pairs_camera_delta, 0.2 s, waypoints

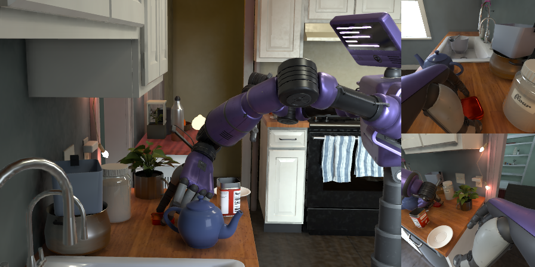R 163 17 2192, 11 89 -45, -98 3 -19, 62, tips 26 21 217, 26 143 220, 11 76 130, -17 70 116, -37 68 104. L -124 269 1727, -57 82 4, -19 -18 96, 58, tips 26 -24 218, 26 -140 219, 11 -76 130, -17 -70 115, -37 -69 104. Camera 608, 1 -98 -18

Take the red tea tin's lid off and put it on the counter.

R: position x=+0 y=+0 z=+0 grip=-1 thumb thumb_x=+0 thumb_y=+0 thumb_z=+0 middle middle_x=-1 middle_y=+0 middle_z=+0 ring ring_x=+0 ring_y=+0 ring_z=+0 little little_x=+0 little_y=+1 little_z=-1 | L: position x=+0 y=-28 z=-5 rotation rx=-0.1 ry=+0.0 rz=-0.1 grip=-1 thumb thumb_x=+0 thumb_y=+0 thumb_z=+0 index index_x=+0 index_y=-1 index_z=+0 middle middle_x=+0 middle_y=+0 middle_z=+0 ring ring_x=+0 ring_y=+0 ring_z=+0 little little_x=+0 little_y=+0 little_z=-1
